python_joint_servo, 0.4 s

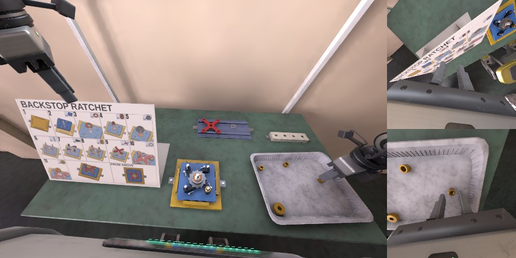R joints 82 92 -108 109 -99 66 3, 313 -457 48, 0 0 -100, 27 -96 0, 30. L joints 138 69 -114 117 114 -102 -1, 345 304 331, 0 0 -100, -73 -68 0, 30. Torso joints 472. Base. Head 4 50. Camera 117 5 501, 64 4 -77, 7 -100 0
right.servo_j([1.439, 1.603, -1.886, 1.894, -1.720, 1.148, 0.046])
right.gripper.move(0.030)
left.servo_j([2.411, 1.206, -1.987, 2.035, 1.989, -1.780, -0.010])
left.gripper.move(0.030)
torso.move(0.472)
base.move(0.000, 0.000, 0.000)
head.move(0.068, 0.872)

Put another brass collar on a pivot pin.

right.servo_j([1.434, 1.601, -1.889, 1.895, -1.726, 1.140, 0.051])
head.move(0.065, 0.872)
